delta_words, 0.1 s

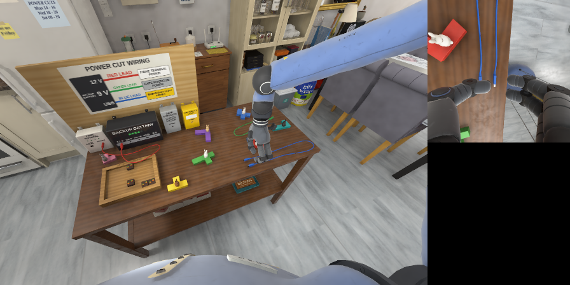R 199 609 447, 7 98 -20, 32 -21 -92, 28, tips 0 -26 159, 15 24 160, -15 24 160. Base. Head 2 48. Camera 682, 0 75 66, 100 0 0

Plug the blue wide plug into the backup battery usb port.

R right 1 down 2 near 5 tipnear 1 open 1t500500500i500500500m500500500 B500500500
